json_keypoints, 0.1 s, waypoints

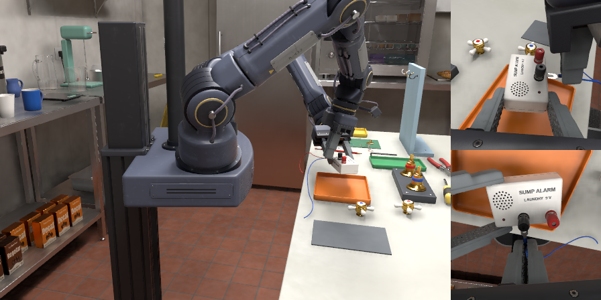R 392 1 118, -25 -2 -97, 9 -100 0, 4. L 437 34 91, 8 -86 -51, -100 -9 0, 49. Base. Camera 99 -1072 453, 0 96 -29, 100 0 0
{"right": {"points": [422.9, 3.4, 234.0, 391.4, 12.7, 118.0, 393.5, -10.8, 117.9]}, "left": {"points": [427.3, 137.5, 151.3, 402.7, 31.3, 90.5, 471.3, 37.6, 90.8]}, "base": [0.0, 0.0, 0.000]}

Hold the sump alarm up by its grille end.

{"right": {"points": [423.8, 2.4, 233.5, 393.0, 10.2, 117.4, 394.6, -9.8, 117.3]}, "left": {"points": [427.7, 137.7, 151.4, 407.6, 31.9, 90.7, 466.4, 37.0, 91.1]}, "base": [-0.3, 0.0, 0.000]}
